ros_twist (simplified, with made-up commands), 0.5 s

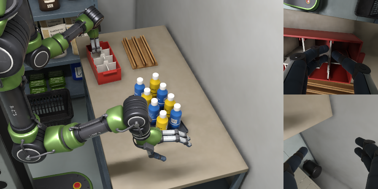R 524 -288 238, 78 -11 -62, 61 -9 78, 100, tips 0 -59 146, 12 58 147, -12 58 147. L 343 493 85, 2 -8 -100, -12 99 -8, 6, tips 0 11 145, 12 -12 146, -12 -12 146. Base. Camera 249 -890 1153, 17 68 -71, 98 -22 3

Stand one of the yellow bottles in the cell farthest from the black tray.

right_twist: {linear: {x: 0.000, y: 0.000, z: 0.000}, angular: {x: 0.00, y: 0.00, z: 0.00}}
right_gripper: {position: 0.100}
right_thumb: {thumb_x: 0.000, thumb_y: 0.000, thumb_z: 0.000}
right_index: {index_x: 0.000, index_y: 0.000, index_z: 0.000}
right_middle: {middle_x: 0.000, middle_y: 0.000, middle_z: 0.000}
left_twist: {linear: {x: 0.114, y: -0.146, z: 0.124}, angular: {x: 0.03, y: 0.01, z: -0.34}}
left_gripper: {position: 0.042}
left_thumb: {thumb_x: 0.000, thumb_y: 0.030, thumb_z: 0.000}
left_index: {index_x: 0.000, index_y: -0.025, index_z: 0.000}
left_middle: {middle_x: 0.000, middle_y: -0.025, middle_z: 0.000}
cmd_vel: {linear: {x: 0.000, y: 0.000}, angular: {z: 0.000}}
